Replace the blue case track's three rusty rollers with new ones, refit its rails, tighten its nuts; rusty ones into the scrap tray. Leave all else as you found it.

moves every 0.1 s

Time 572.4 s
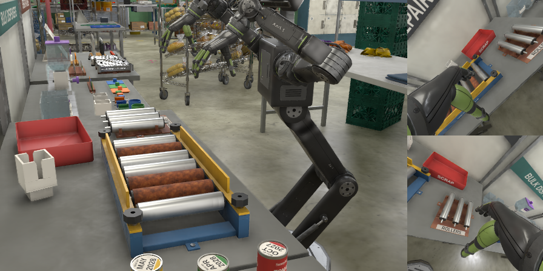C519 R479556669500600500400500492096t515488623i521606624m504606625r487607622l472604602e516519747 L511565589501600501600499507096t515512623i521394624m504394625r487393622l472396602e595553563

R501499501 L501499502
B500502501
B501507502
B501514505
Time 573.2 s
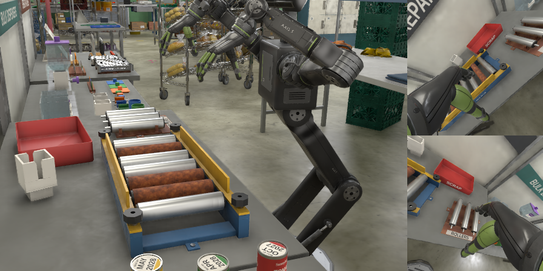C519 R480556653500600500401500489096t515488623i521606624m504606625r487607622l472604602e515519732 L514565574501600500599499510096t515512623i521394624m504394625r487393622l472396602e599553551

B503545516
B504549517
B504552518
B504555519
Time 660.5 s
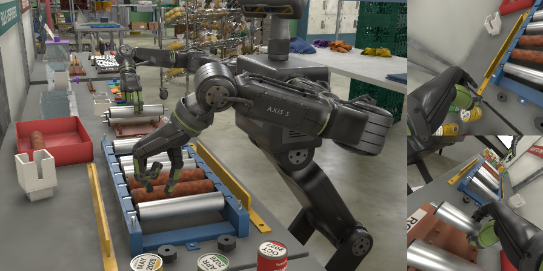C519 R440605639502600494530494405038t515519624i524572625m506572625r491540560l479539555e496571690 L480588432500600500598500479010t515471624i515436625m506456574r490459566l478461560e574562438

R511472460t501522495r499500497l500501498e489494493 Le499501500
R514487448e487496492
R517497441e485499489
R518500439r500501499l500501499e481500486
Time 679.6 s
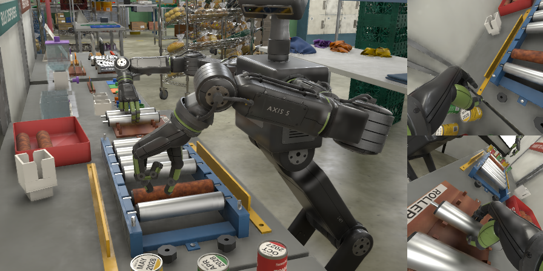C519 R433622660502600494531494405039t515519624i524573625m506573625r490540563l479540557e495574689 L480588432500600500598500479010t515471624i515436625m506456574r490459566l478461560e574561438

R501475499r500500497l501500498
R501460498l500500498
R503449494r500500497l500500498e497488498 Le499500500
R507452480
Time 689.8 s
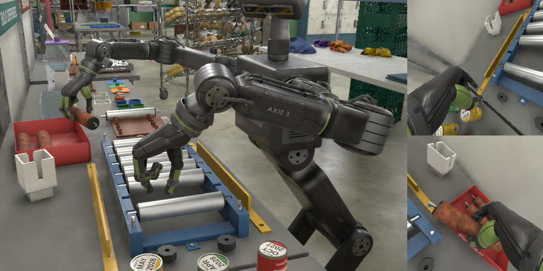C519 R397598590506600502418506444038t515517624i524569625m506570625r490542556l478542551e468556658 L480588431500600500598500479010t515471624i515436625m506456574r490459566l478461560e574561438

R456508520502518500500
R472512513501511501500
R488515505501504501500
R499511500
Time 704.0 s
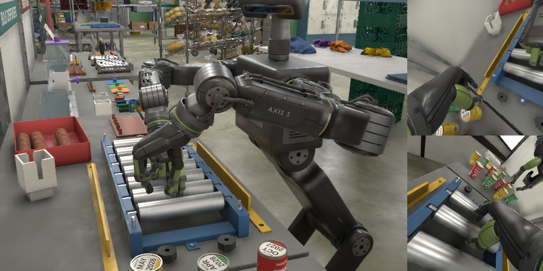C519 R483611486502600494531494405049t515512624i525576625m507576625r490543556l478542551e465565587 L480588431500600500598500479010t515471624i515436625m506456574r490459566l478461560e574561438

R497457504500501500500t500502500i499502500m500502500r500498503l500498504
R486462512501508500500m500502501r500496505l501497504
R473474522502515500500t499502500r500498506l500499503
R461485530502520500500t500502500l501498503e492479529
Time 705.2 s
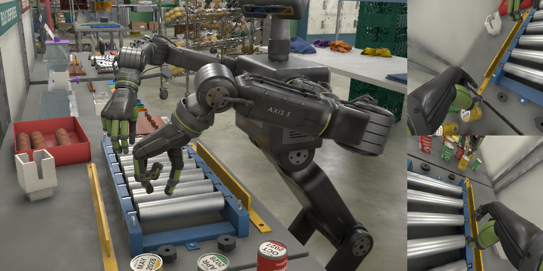C519 R453594508500600500479500402048t515515624i524578625m507578625r490540566l479539559e461549609 L480588431500600500598500479010t515471624i515436625m506456574r490459566l478461560e574561438

hold
hold
R501499502
R501499503
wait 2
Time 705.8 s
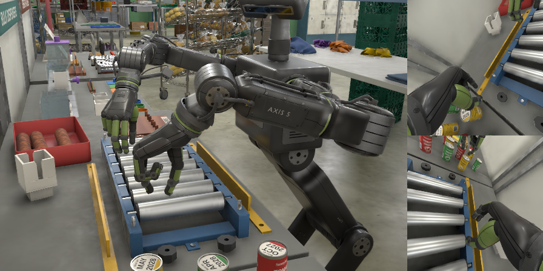C519 R453594508500600500479500402048t515515624i524578625m507578625r490540566l479539559e461549609 L480588431500600500598500479010t515471624i515436625m506456574r490459566l478461560e574561438

hold
Rt500499500i500502501
Rt500494501i498508502m499490495
Rt500484501i495518501m498474480
Rt500477499i493522498m499468461
Rt500479498i494519497m501477457
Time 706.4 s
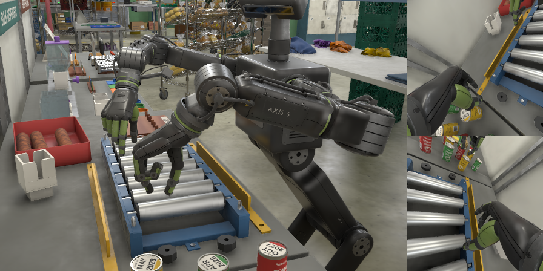C519 R453594508500600500479500402062t515497625i518599626m505548596r490540566l479539559e461549609 L480588431500600500598500479010t515471624i515436625m506456574r490459566l478461560e574561438

Ri496510497m501491470
Ri498504499m501498487
Rm500500495
Rm500500498
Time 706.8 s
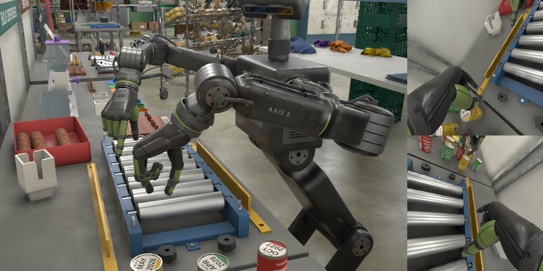C519 R453594508500600500479500402072t515488623i515606624m506544574r490540566l479539559e461549609 L480588431500600500598500479010t515471624i515436625m506456574r490459566l478461560e574561438

hold
R500500503500501500500t500516502i500489502e501497500 L500499502t500497499i500503499
R497500505499504500500 L497500503500499500500t500491498i501508498m500500498r500500498l501500498
R494501507499507501500t500514501i500487501 L494502505500497500500t500496499i500504499m500501500r500501500l501500500
R490501509499509501500t500509500i500489500 L491504506500496501500t501492498i501507498m500500498r500500498l500500498
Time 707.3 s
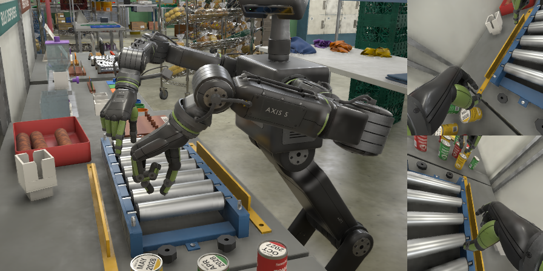C519 R452595510500600499474499404051t515503625i515594626m506544574r490540566l479539559e461547610 L479589432500600500598500481001t515465623i516441624m506456573r490460565l479461558e573561438

R487502512499512501500t500509500i500489500 L489505508499496501500t500505501i499496501m500500501r500500501l500500501
R484504514499514501500t500511500i500489500 L486506509499495501500
R482505515499516501500t500509500i500489500 L483508509500493502500t499506502i499494502m500500502
R482504515499517501500t500508500i500489500 L482509510500493502500
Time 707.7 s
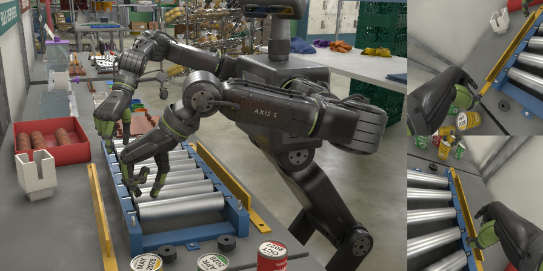C519 R445597515498600498455498411033t515514625i515580626m506544574r490540566l479539559e461546615 L472592435498600500599502489007t515469624i515438625m506456574r490460566l479461559e570560438

R482504516499517501500t500508500i500488500e502493506 L482508511500493502500
R482504516499517501500t500508500i500487500e502493505 L482508511500492502500
R482504515499516502500t500510499i500494499e501496504 L482509511500492502500
R481504515499516502500t500504499i500496499e501497503 L481509510500493502500
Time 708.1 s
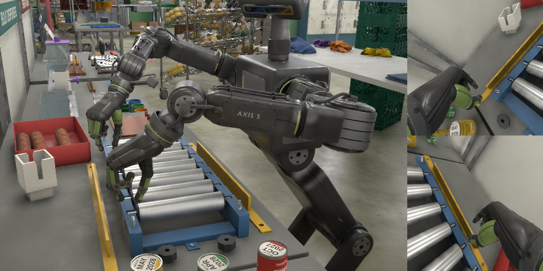C519 R438598520497600497436496423018t515522625i515567626m506544574r490540566l479539559e462543618 L465596439496600500600504498008t515470625i515437626m506456575r490460566l479461559e566560438

R481505516499517501500t500506498i500493498m500500499 L481509510500493502500
R482504516499517501500t500503500i500497500m500500501 L481509510500493502500
R484504514499517501500m500500501 L483509511500492502500
R487504511499517501500t500502501m500500501 L485511510500492502500
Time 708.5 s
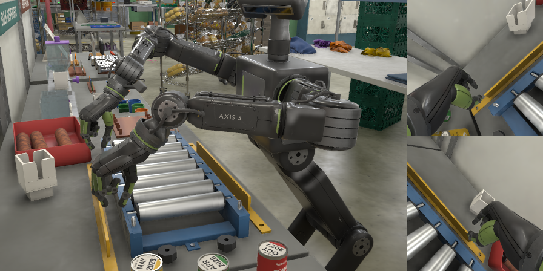C519 R428601527495600496418493444010t515529624i516563625m506544575r490540566l479539559e462543619 L456601443494600500599506511008t515470625i515437626m506456575r490460566l479461559e559559439

R490507510499514501500t500504499i500495499m500500499 L487513508499494501500
R491511509500509501500t501513496i502487496m500500497r500500497l501501498 L491516505499497500500
R492515508500504501500t500504499i500498499m500500499r500501500l500501500 L495516504
R495516506t499497501i499506501m500500501r500500501l500500501 L498514503e497502500
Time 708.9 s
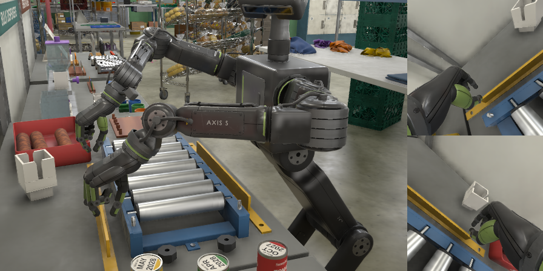C519 R424606530493600497410492457000t516537622i517554623m506544573r490540564l479539558e461545618 L451608445493600499598507517008t515470625i515437626m506456575r490460566l479461559e555560439

R499514504i498509503 L500510502500500501500e499501500
R501510502i499505502 L501506501e500501500
R501507501t500498501 L501503501
hold
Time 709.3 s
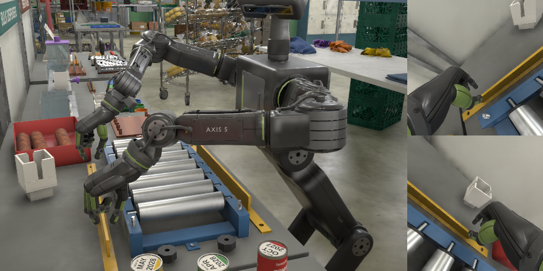C519 R423611531493600497410492456008t514531624i515563625m506544574r490540566l478539560e461547619 L451612445492600499598508517008t515470625i515437626m506456575r490460566l479461559e555560439

hold
hold
R500506503 L501506501
R499514504500501500500e498507497 L501514500
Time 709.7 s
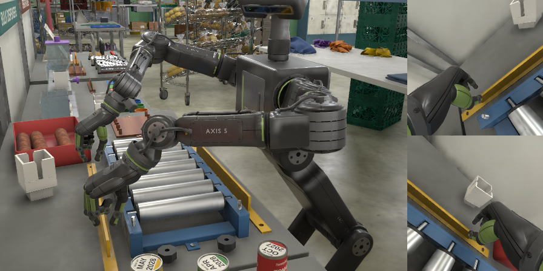C519 R423612531493600497410492456009t515530625i515563626m506544574r490540566l478539560e460548618 L451613445492600499598508517008t515470625i515437626m506456575r490460566l479461559e555561439

R500519503e498508496 L501518500
R500518501e498509496 L501518501
R501517501e498510497 L501517502
R501514502e498509497 L501514502
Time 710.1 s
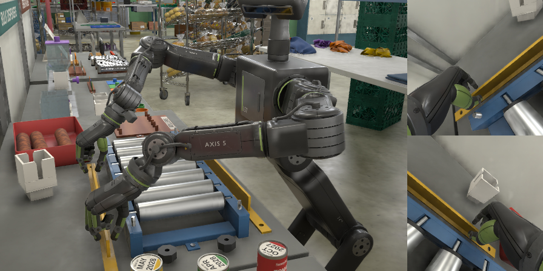C519 R423621531493600497410492457009t515530625i515563626m506544574r490540566l478539560e460551617 L451622445492600499598508517008t515470625i515437626m506456575r490460566l479461559e554563439

R501508502 L501507502
hold
hold
R501499501
Rt501507500i501495500 Lt500494500i500505500
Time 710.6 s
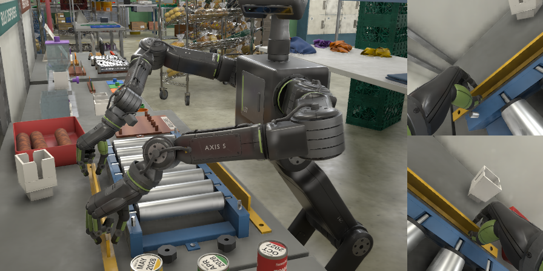C519 R423623531493600497410492457008t515530625i515563626m506544574r490540566l478539560e459553617 L451624445492600499598508517008t515470625i515437626m506456575r490460566l479461559e554564439

hold
Rt500507500i500494500 L500499501t500494500i501506500
Rt500501499i500494500 Lt500494500i501506500
Ri500494500 Lt500499500i501506500
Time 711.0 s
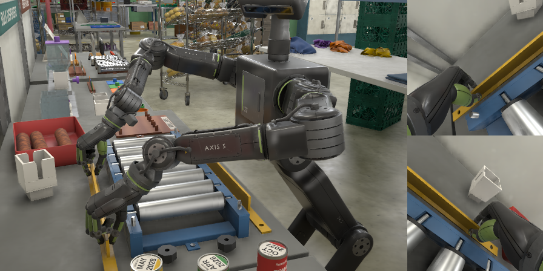C519 R423623531493600497410492457000t515536625i516557626m506544574r490540566l478539560e459553617 L451624445492600499598508517000t515464625i516443626m506456575r490460566l479461559e554564439

Ri501494499 Li500506500
Rt501510497i502491496m500500499r500500499 Lt501490497i501509497m500500499
Rt503527490i505477488m500500497r500500497l501501498 Lt503473489i505524488m500500497r500500497l500499498
Rt505540479i507466478 Lt506460478i508535477l501500497
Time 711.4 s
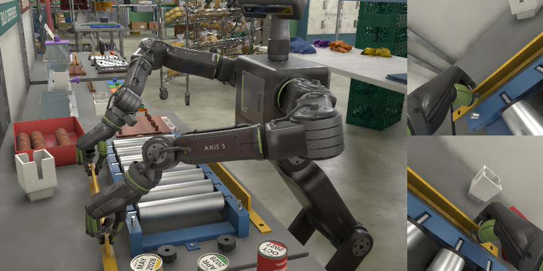C519 R423623531493600497410492457000t515537624i516553625m506544573r490540565l479539559e459553617 L451624445492600499598508517000t515462625i516446626m506456573r490460565l479461558e554564439

Rt505541477i508463475m500500497r500500497l501500497 Lt506458475i509538474m500500497r500500497
R501497501m500500497r500500497l501500497 L501496502m500500497r500500497l501499498
R501490501m500500497r500500497 L501489502i509539474m500500497r500500497l501500498
R501480501m500500497r500500497l500500498 L500479502t505460477m500500497l500500498
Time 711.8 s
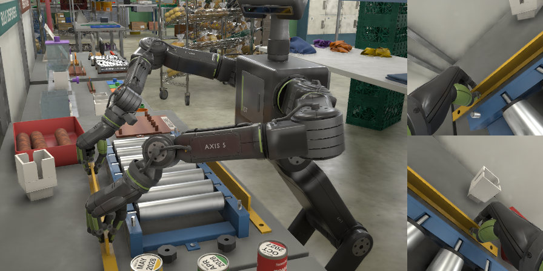C519 R423622531493600497410492457000t516538624i517553625m506544569r490540561l479539556e459552617 L451623445493600499598508517000t516460624i516445626m506456570r490460561l479460556e554564439

R501466501m500500497r500500497l500500498 L500466502m500500497r500500497l500500498
R501455502e506478504 L501456503
R503453507m500500497r500501497l500501498e507476508 L503452508m500500497r500499497l500499498
R504458514e507480514 L505458516
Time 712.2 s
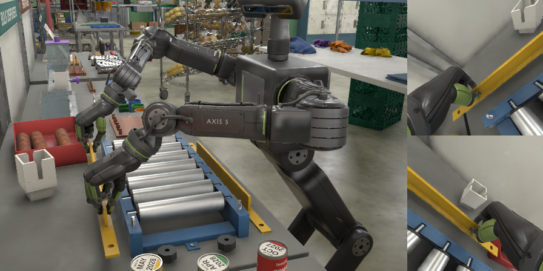C519 R423606532492600497410492457000t516538624i517553625m506544566r490540559l479540553e462544620 L451607446492600499598508517000t515460624i516445626m506456567r490460559l479460553e555559439

R507475528m500500497l500501498e505488527 L507475530m500500497l500499498
R510490540e505494538 L510490542
R512498545m500501498r499501499l500501499e506498542 L511498547m500499498r500499499l500499499
R512500543e507501539 L511500544
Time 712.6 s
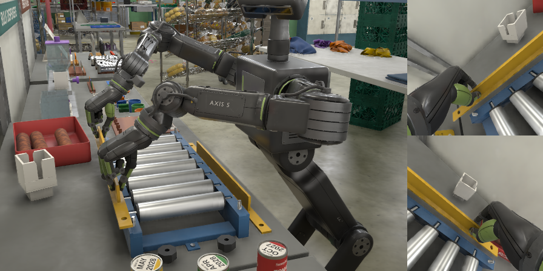C519 R427600549492600497410492457000t515538624i517553625m506545563r490541557l478541551e464540635 L456601463492600498598508517000t515460624i516445626m506455563r490459557l478459551e556557440

R510500532e506502530 L509500534
R507500521500499499500r500502499e504502519 L506500522t505461477i509540473r499499499
R504499509e502501509 L503499511
Re501500502
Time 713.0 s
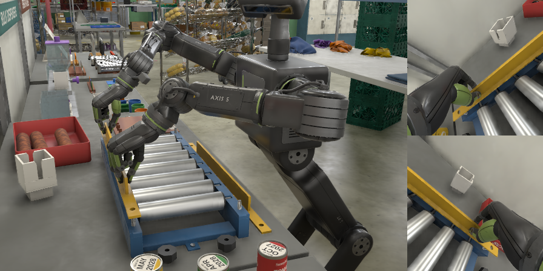C519 R429600557493600497410492457000t515538624i517553625m506545563r490543556l478541551e467541645 L458601470492600498598508517000t515460624i516445626m506455563r490458556l478458551e555556440

hold
R501499500
L501498502
R501501501 L501500502
R502503501 L501502502
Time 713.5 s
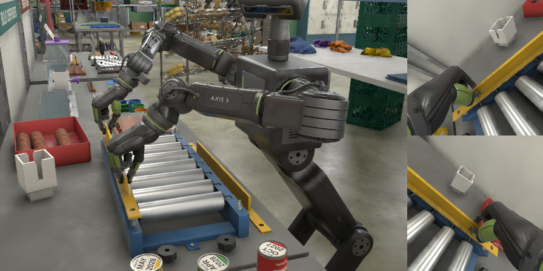C519 R429601557493600497410492457000t515538624i517553625m506545563r490543556l478541551e467541645 L458602470492600498598508517000t515460624i516445626m506455563r490458556l478458551e555556440

R502504501 L501503502
R501503500 L501503502e500498500
R501504500 L501503501
R502504501 L501502501
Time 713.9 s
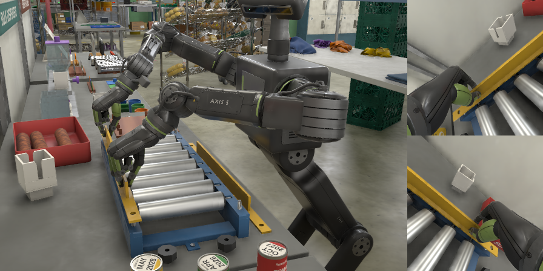C519 R429603557493600497410492457000t515538624i517553625m506545563r490543556l478541551e466542645 L458604470492600498598508517000t515460624i516445626m506455563r490458556l478458551e555556440

R502504501 L501504502
R501504501 L501503502
R501504501 L501503502
R501504500 L501502501
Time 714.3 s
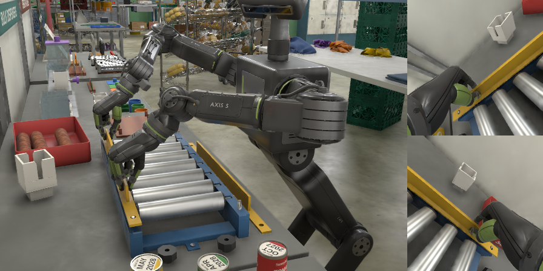C519 R429605557493600497410492457000t515538624i517553625m506545563r490543556l478541551e466543645 L458606471492600498598508517000t515460624i516445626m506455563r490458556l478458551e555557440

R501503500 L501503501
R501503501 L501503501
R501503501 L501503502
R501503501 L501502502
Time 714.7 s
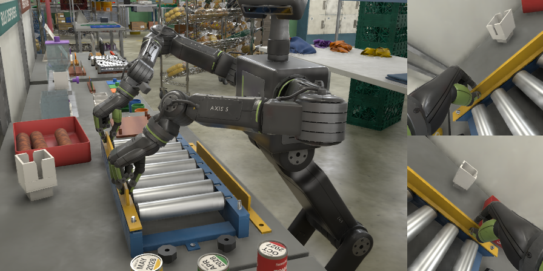C519 R429607557493600497410492457000t515538624i517553625m506545563r490543556l478541551e465544645 L458608470492600499598508517000t515460624i516445626m506455563r490458556l478458551e555558440

R501501501
hold
L501498501
R502498501
R501499501t504531485i506471484 L501499502t503469485i507532482
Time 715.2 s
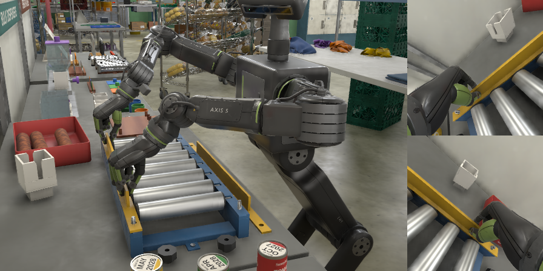C519 R429608557493600497410492457000t516538624i517553625m506545563r490543556l478541551e465544645 L458609470492600499598508517000t515460624i516445626m506455563r490458556l478458551e555558440

Rt501511496i502489496 L501498502t501489496i502512495
R501497501t500499500i500501500 L500497502t500501500i500499500
Rt500497500i500503500 L500496501t500503500i500497500
R501493501t500496500i499505500 L501493501t500504500i499495500
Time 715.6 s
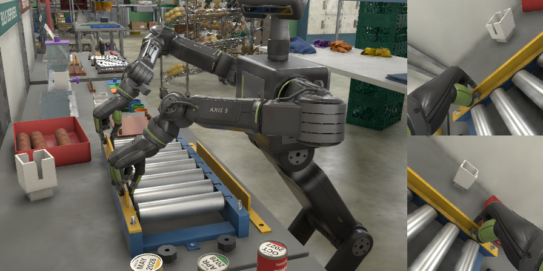C519 R429608557493600497410492457000t515536624i516556626m506545563r490543556l478541551e465544645 L458609471492600499598508517000t515463624i516443626m506455563r490458556l478458551e555558440

R501485501t500484500i499517499m500498503r500498504l500499502 L502485501t500516499i499484499m500502503r500500503l501502502
R501477504500499500500t500474500i499528499m500499504l501498505e505490504 L503478499500499500500t500527500i499472499m500501503r500501504l501502503
R501476517501493500500t500478500i499523500m500499508r500498507l500499504e510492520 L510476489501496499500t500523500i500477500m500501508r500502507l501502506
R501480531501485499500m500499507r500500504e516499538 L519479478501493498500i500488500m500501507l500501505
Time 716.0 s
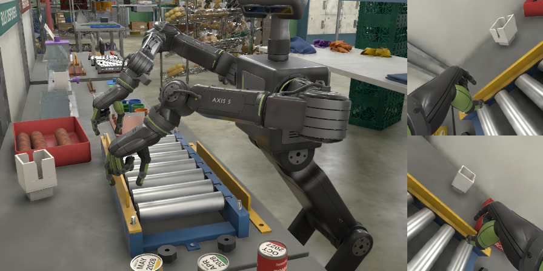C519 R429600560493600497412492453033t515514624i515580625m506544567r490541560l478540555e468541649 L459601468493600499598507519033t515486625i515419625m506456567r490459560l479460555e557556440

R501491545501477498500t500496500m500500506r500500504l500500502 L527489468501490497500t500504500m500500506r500500504
R501501554502473497500m500500504r500500502 L532499463500488497500m500500504r500500502l500500502
R501506557502471497500r500500502 L533505459501487497500r500500502l501500502
R501507555502471498500r500500502l500500502 L533508459501488497500
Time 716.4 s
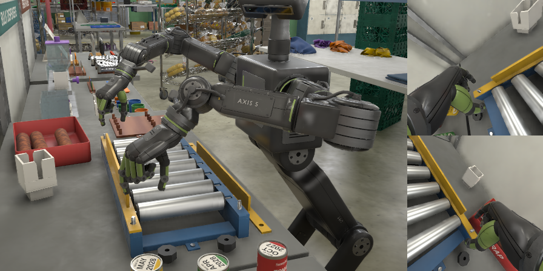C519 R430599581497600498435496424038t515510624i515583625m506543574r490541564l478540557e478549671 L472600453497600500594503535038t515490624i515417625m506457574r490459565l478461559e570560438

R501513548502474498500 L531514460501488497500
R501518539502478498500r500499501 L527519466500489497500r500500501
R501521523501487499500l501500501e507510509 L516522480500494498500
R501521510501495500500 L507521492
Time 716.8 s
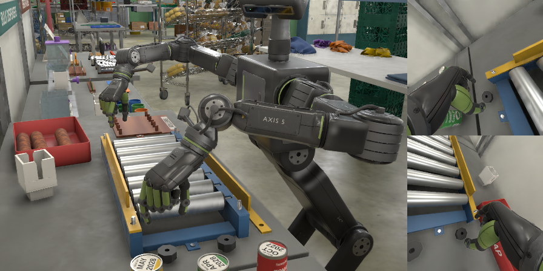C519 R430606597500600499460499408038t515510624i515583625m506543574r490540566l478540559e484558680 L483607439500600500588500548038t515490625i515417625m506457574r490460566l479461560e580566438

R501513503 L502512499
R501505501l500499501 L501503501
R501499501500500500500
hold
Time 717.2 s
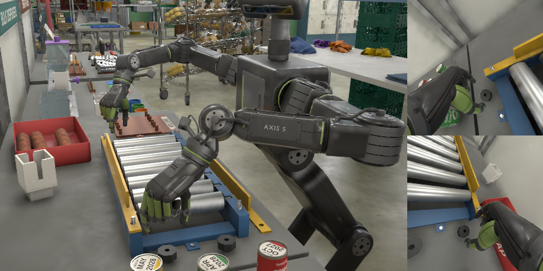C519 R430610598500600500461500408038t515510624i515583625m506543574r490540566l478539560e484559680 L483611438500600500588499548038t515490625i515417625m506457574r490459566l479461560e581567438

hold
hold
hold
L500499500
R500499500
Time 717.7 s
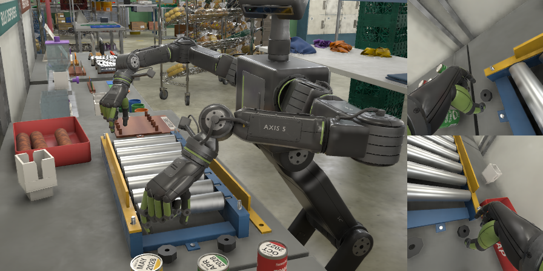C519 R430610598500600500461500408038t515510624i515583625m506543574r490540566l478539560e484559680 L483611438500600500588499548038t515490625i515417625m506457574r490459566l479461560e581567438

L500499500
R501499500
hold
hold
R501507500 L502506500
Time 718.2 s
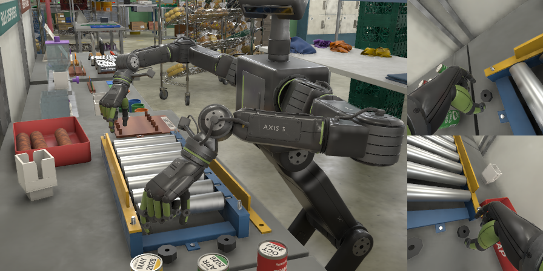C519 R430610598500600500461500408038t515510624i515583625m506543574r490540566l478539560e484559680 L482611438501600500588499548038t515490625i515417625m506457574r490459566l479461560e580567438

R501516500 L502514499
R501524500 L501522500
R501527501 L500525500
R501523501 L501522501
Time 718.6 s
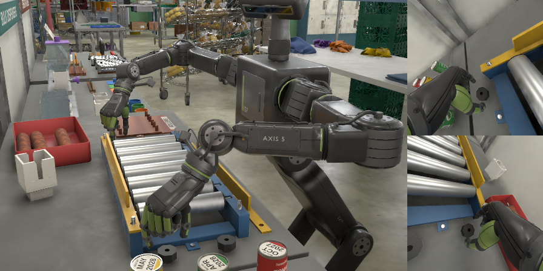C519 R430618597500600500461500408038t515510624i515583625m506543574r490540566l478539560e483561680 L483618438501600500588499548038t515490625i515417625m506457574r490459566l479461560e581568438

R501516501 L501516501
R501512501 L501512501
R501510501 L501509501
R501505501 L501504500
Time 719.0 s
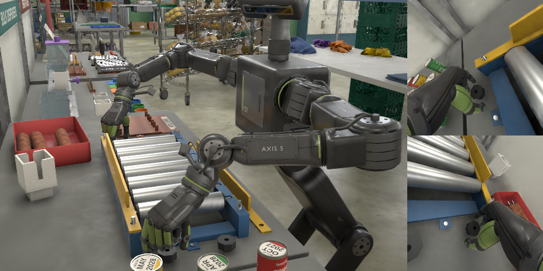C519 R430626598500600500461500408038t515510624i515583625m506543574r490540566l478539560e483563679 L483626438500600500588499548038t515490625i515417625m506457574r490459566l479461560e580569438

L501501500
hold
hold
Rt499505500i500495500 Lt500496500i500505500
hold
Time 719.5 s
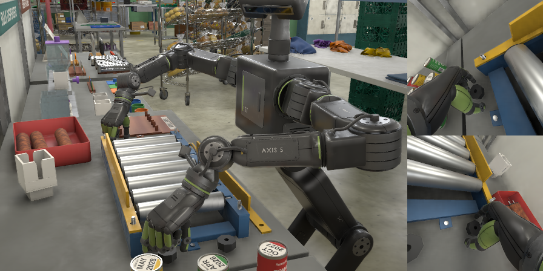C519 R430626598500600500461500408037t515511624i515583625m506543574r490540566l478539560e483564679 L483627437500600500588499548037t515489625i515418625m506457574r490459566l479461560e580569438

Rt500505500i500495500 Lt500496500i500505500
Rt500504500i500495500 Lt500496500i500505500
Rt500503500i500495500 Li500505500
Rt500503500i500495500 Lt500496500i500505500
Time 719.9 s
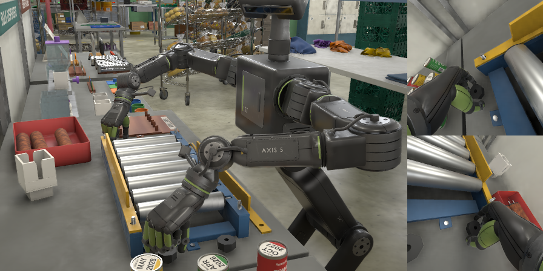C519 R430626598500600500461500408028t515516624i515576625m506543574r490540566l478539560e483564679 L483627437500600500588499548028t515484625i515425625m506457574r490459566l479461560e580569438

Rt500504500i500495500 Lt500496500i500505500
Rt500504500i500495500 Lt500496500i500505500
Rt500504500i500495500 Lt500495500i500505500
Rt500504500i500495500 Lt500499500i500502500
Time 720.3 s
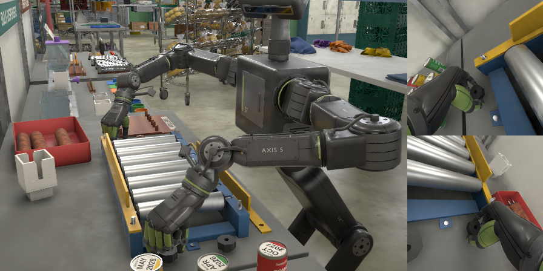C519 R430626598500600500461500408022t515520624i515571626m506543574r490540566l478539560e483564679 L483626437500600500588499548023t515481625i515429626m506457574r490459566l479461560e580569438

Rt500501500i500498500 Lt500493498i501507498m500500499r500500499l500500499
Rt501507499i501493499m500500499r500500499l501500499 Lt501486497i502514496m500500497r500500497l500500497
Rt501514497i502487496m500500497r500500497l501500497 Lt501482496i502517495
Rt501518496i502483495 Li502516496m500500497r500500497
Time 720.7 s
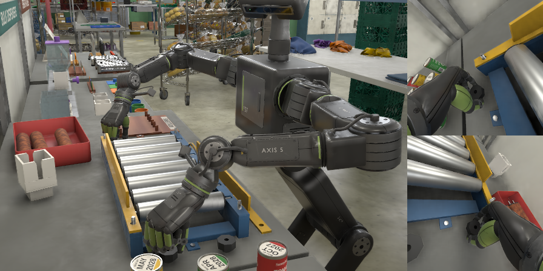C519 R430626598500600500461500408021t515521624i515569626m506543574r490540565l479539560e483564679 L483627437500600500588499548021t515480624i516430625m506457572r490460564l479461558e580569438

R501498500m500500497r500500497l501500497 L501497501m500500497r500500497l501499497
R501489500t501518496i502483496m500500497r500500497l501501497 L501490501m500500497
R500478500500498500500m500500497 L501481501500499500500m500500497r500500497e500495501
R500467501500488500500m500500497r500500497l500500498 L501470501500495500500m500500497r500499497l500500498e499493501
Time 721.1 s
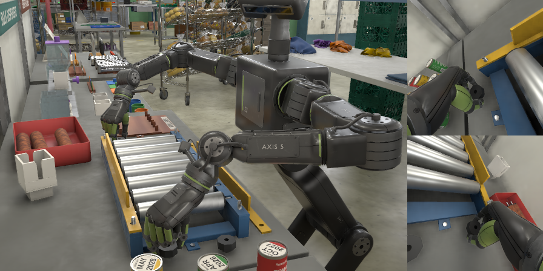C519 R430622598500600500462500408019t515522624i515568625m507543569r490540561l479540555e483562680 L483623438500600500587499549021t515479624i516430625m506457568r490460560l479460555e581568438

R500459500500476500500m500500497r500500497l500500498 L500461501500490500500e495491500
R499459498499469500500 L499458501500487500500m500500497r500499497l500500498e491491499
R497463493499468500500m500500497r500501498l500501498 L496461502500485500500e485487499
R493477484500471500500 L487475505500486500500e476485499
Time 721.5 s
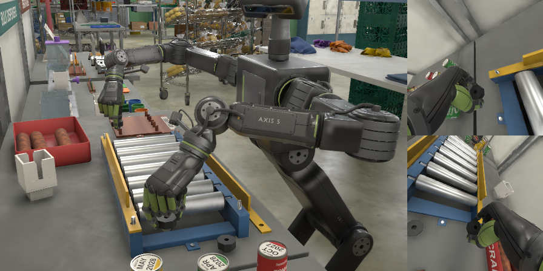C519 R429605596500600500502500400019t515522624i515568626m507543566r490540558l479540553e478559674 L482606438500600501577500564021t515479624i516430625m506457565r490459557l479460552e577564438

R490492475500476499500 L478490507500488500500m500499498r500499499l500499499e468484500
R488500471500478499500m500501498r499501499l500501499 L474498508500489500500
R488501472500480500500 L475499509499490500500
R491501477500483501500e481500462 L480500508499492500500
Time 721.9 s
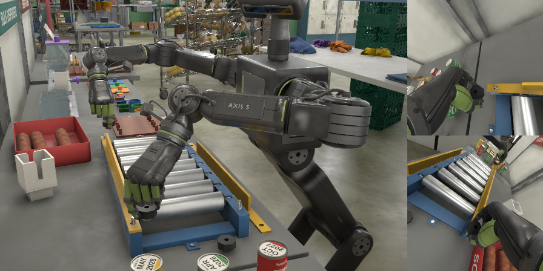C519 R425604586501600500532500405019t515522624i515568626m507544564r490541557l478541552e466559657 L473604440500600500567500575021t515479624i516430625m506456563r490458557l478459551e563558439

R494500482499487501500m500501499r500502499l500501499e486498468 L485500507500494500500
R497499491500493500500e493500481 L493499505500496500500
R500499498500497500500e497502492
Re499502498 L501498501
